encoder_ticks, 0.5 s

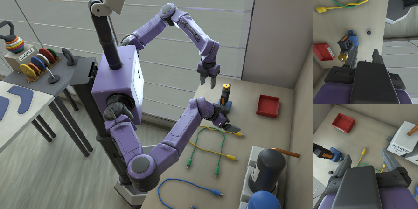R joints 106 71 76 129 -103 -67 74, 539 -212 1025, 68 16 -71, 23 -97 0, 94. L joints 120 19 71 93 -32 -98 -32, 473 16 1052, 0 0 -100, -78 63 0, 46. Torso joints 747. Base. Camera 325 -840 1838, -10 69 -72, 99 0 -14
3249,2853,2907,3511,875,1288,2886,94,3413,2261,2860,3103,1683,932,1686,46,747,0,0,2048

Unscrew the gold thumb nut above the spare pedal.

3248,2854,2907,3512,873,1288,2888,94,3294,2158,2935,2801,1668,797,1326,43,748,0,0,2048
